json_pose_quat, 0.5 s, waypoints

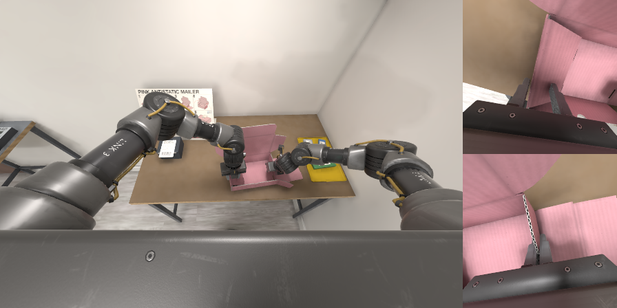R 517 -224 18, 38 6 -92, 16 -99 0, 2. L 438 -8 70, 1 0 -100, 16 -99 1, 40. Base. Head 0 57. Camera 115 1 780, 54 0 -84, 0 -100 0
{"right": {"position": [0.517, -0.224, 0.018], "rotation": [0.016, -0.977, -0.080, -0.197], "gripper": 0.002}, "left": {"position": [0.438, -0.008, 0.070], "rotation": [0.002, 0.997, 0.081, 0.003], "gripper": 0.040}, "base": [0.000, 0.000, 0.000], "head": [0.001, 1.001]}

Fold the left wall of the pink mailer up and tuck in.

{"right": {"position": [0.519, -0.224, 0.006], "rotation": [0.016, -0.978, -0.081, -0.194], "gripper": 0.000}, "left": {"position": [0.439, -0.001, 0.023], "rotation": [0.003, 0.997, 0.081, 0.000], "gripper": 0.031}}
